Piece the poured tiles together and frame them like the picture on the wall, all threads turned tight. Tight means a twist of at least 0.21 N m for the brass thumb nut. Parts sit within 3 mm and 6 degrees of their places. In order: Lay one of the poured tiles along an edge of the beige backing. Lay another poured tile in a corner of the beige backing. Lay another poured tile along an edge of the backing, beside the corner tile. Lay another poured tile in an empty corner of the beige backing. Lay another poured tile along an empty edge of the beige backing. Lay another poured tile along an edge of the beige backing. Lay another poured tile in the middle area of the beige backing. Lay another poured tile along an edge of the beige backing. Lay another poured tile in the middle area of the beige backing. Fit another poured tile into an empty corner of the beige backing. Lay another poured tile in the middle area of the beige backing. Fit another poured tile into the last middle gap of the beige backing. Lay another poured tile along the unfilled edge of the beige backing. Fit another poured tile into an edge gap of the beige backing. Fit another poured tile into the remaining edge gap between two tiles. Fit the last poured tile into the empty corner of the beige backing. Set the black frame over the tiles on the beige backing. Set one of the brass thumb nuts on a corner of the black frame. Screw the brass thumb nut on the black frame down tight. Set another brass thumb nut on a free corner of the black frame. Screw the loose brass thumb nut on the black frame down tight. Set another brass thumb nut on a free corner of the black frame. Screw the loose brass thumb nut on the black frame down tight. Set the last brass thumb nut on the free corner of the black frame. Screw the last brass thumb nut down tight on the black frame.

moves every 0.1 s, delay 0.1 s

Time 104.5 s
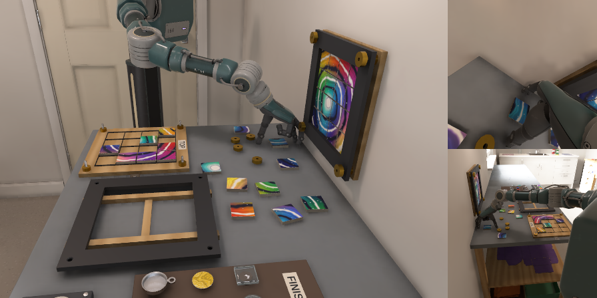C527 R543608481500600500600500508096t515489623i524603625m507609625r491540565l478539558e445546508

Rm500498501
Rm500499500
R500497502
R499491502
R499481502
R499467501
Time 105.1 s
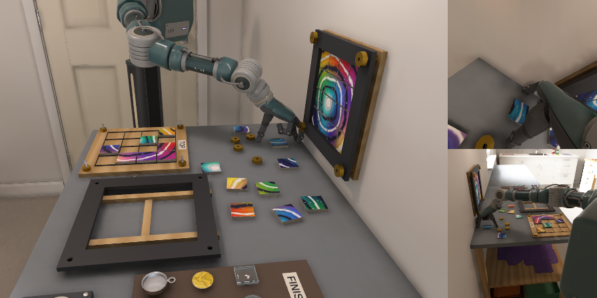C527 R543606481500600500600500508096t515488623i524605625m506607625r490540566l479539559e444546508

R500461502
R500472501
hold
hold
R500500502
